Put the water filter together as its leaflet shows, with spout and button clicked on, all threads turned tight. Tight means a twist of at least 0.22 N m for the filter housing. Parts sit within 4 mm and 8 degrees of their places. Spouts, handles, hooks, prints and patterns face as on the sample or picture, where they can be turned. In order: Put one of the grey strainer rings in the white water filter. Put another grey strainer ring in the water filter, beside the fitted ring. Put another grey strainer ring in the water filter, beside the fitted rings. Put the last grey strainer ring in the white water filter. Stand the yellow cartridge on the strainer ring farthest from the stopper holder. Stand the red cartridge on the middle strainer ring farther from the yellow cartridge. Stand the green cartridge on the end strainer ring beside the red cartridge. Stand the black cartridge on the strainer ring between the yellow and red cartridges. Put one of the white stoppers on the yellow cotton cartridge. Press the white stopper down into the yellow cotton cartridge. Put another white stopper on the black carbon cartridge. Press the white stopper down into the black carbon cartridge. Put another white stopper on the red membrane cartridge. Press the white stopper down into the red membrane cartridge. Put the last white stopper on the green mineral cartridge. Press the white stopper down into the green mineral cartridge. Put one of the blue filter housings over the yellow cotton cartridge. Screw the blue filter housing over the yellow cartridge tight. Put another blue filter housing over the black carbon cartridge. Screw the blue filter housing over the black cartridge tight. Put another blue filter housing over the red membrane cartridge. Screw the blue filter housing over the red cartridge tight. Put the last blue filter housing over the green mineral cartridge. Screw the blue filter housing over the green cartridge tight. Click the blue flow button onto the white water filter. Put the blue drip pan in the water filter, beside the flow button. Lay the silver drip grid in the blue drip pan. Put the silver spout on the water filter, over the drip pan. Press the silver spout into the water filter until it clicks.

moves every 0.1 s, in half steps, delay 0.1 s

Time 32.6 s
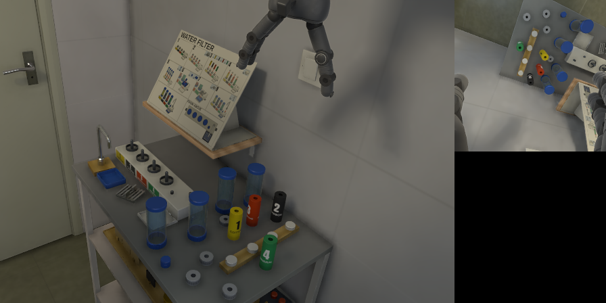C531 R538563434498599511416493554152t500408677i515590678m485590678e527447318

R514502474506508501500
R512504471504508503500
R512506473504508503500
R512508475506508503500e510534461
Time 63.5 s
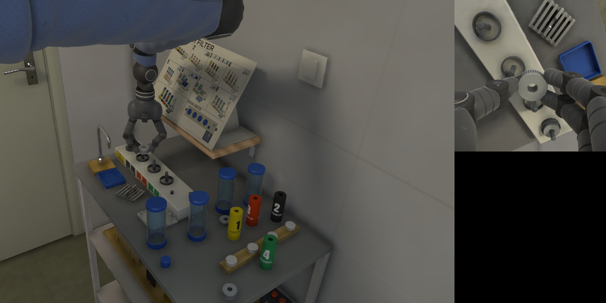C531 R445671536497600499401497490027t500475676i515526678m485524677e495539451

R482516564
R492512541
R499506518
hold
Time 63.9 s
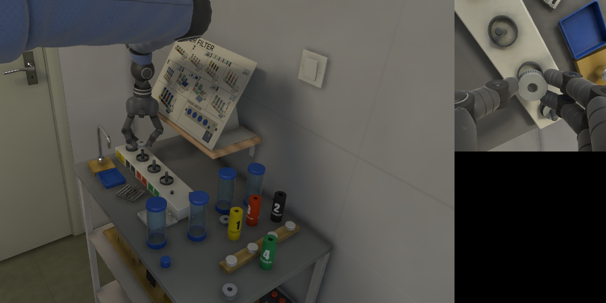C531 R441676550498600499400498492027t500475676i515526678m485524677e481543459

hold
R498496498
hold
R498504498
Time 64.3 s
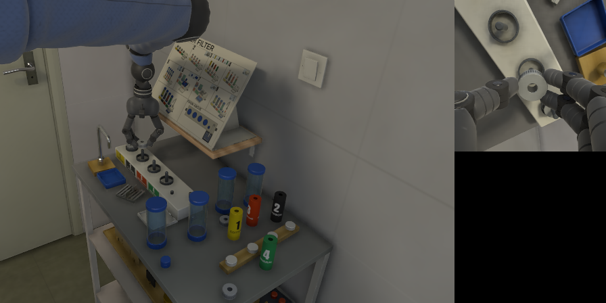C531 R441676551498600500400498491027t500475676i515526678m485524677e480544460

R498514498
R498522498
R498526498e483518508
R498530498
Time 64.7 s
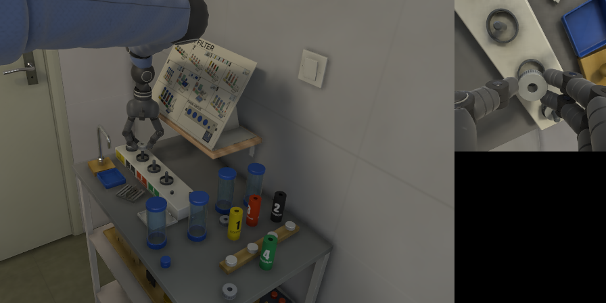C531 R441679551498600500400498491027t500475676i515526678m485524677e480546460

R496530499
R496528497
R498524498t500509497i500491497m500493498
R498512500t500503499i500497499m500498499
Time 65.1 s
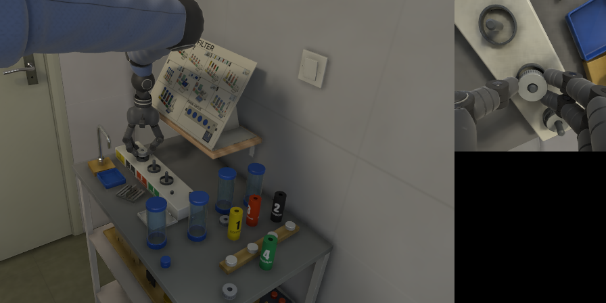C531 R441686551498600500400498491027t500475676i515525678m485524677e477549460

R498502498500502500500t500499500i500501500m500501500
R498498498t500498500i500503500m500502500
Rt500497500i500503500m500503500
Rt500496500i500504500m500504500
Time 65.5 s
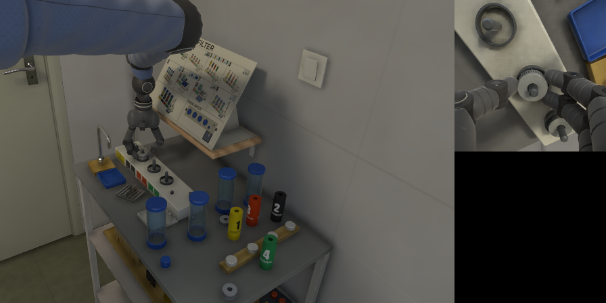C531 R441687551498600500400498492030t500474676i515527678m485525677e477551460

Rt500492500i500508500m500510500
Rt500493500i500506500
Rm500506500
R496494499m500501500
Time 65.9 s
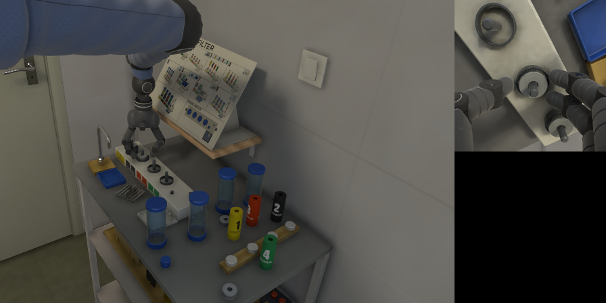C531 R441688551498600500400498492045t500466677i515534678m485533678e477551460

R496482499t500499500
R497466495t500498500i500501500m500501500
R501458482500502500500
R503454464500504500500
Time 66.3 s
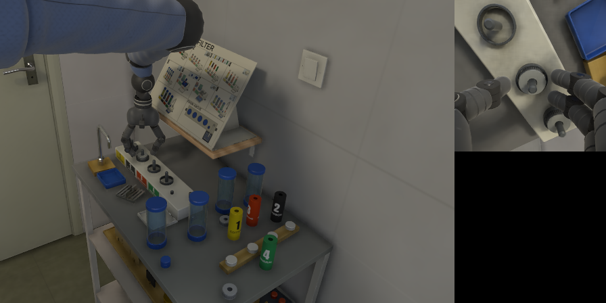C531 R441685551498600500400498492048t500464677i515535678m485535678e478549460

R513452439
R526452419e580464451
R540454407
R546458406
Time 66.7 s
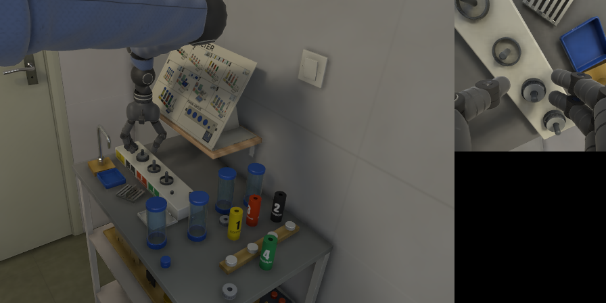C531 R444675540498600501400498494050t500463677i515536678m485536678e492542452

R550464406498502500500
R552468407
R552470405e573474430
R552472405
